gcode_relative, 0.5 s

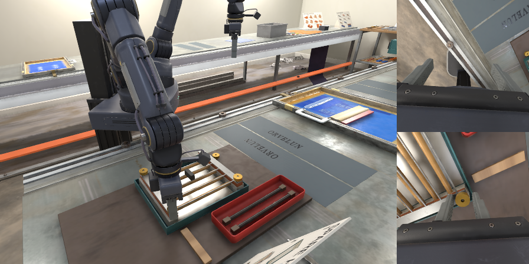R 299 -621 74, 0 0 -100, 36 -93 0, 35. L 442 57 330, 0 0 -100, 0 -100 0, 110. Base. Camera 440 -1064 544, -13 87 -48, 99 13 -3

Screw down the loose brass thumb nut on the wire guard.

T1 G91 G1 X0.4 Y0.5 Z-0.1 A0.1 B0.4 C37.1 S0.0
